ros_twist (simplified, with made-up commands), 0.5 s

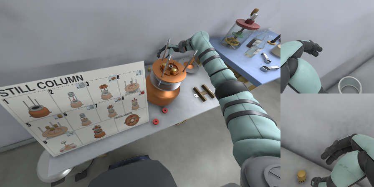R 711 -294 101, -15 60 -79, 97 25 0, 34, tips 12 16 104, 20 63 105, 6 63 105. L 552 262 337, -4 -57 -82, -100 7 0, 81, tips 13 24 94, 18 -103 95, 4 -104 97. Base. Head -14 37. Camera 253 -21 455, 52 -19 -83, -23 -97 8

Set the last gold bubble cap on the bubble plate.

right_twist: {linear: {x: 0.024, y: 0.024, z: -0.037}, angular: {x: 0.00, y: 0.01, z: 0.01}}
right_gripper: {position: 0.034}
right_thumb: {thumb_x: 0.000, thumb_y: 0.000, thumb_z: 0.000}
right_index: {index_x: 0.000, index_y: 0.000, index_z: 0.000}
right_middle: {middle_x: 0.000, middle_y: 0.000, middle_z: 0.000}
left_twist: {linear: {x: 0.000, y: 0.001, z: 0.000}, angular: {x: 0.00, y: 0.00, z: 0.00}}
left_gripper: {position: 0.081}
left_thumb: {thumb_x: 0.000, thumb_y: 0.000, thumb_z: 0.000}
left_index: {index_x: 0.000, index_y: 0.000, index_z: 0.000}
left_middle: {middle_x: 0.000, middle_y: 0.000, middle_z: 0.000}
cmd_vel: {linear: {x: 0.000, y: 0.000}, angular: {z: 0.000}}
head: {pan: 0.00, tilt: 0.00}
